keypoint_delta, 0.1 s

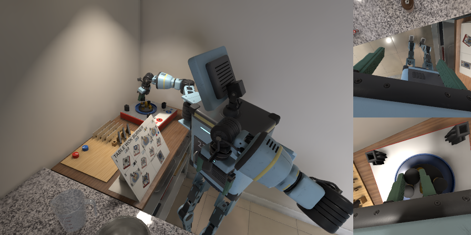R -217 779 1454, -30 94 17, 49 0 87, 31. L 177 539 462, 0 100 0, -65 0 76, 110. Base. Camera 1825, 5 54 84, 99 -10 0

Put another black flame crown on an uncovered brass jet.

R508508514506500512498500493 L500499500500500500500500500 B500500500
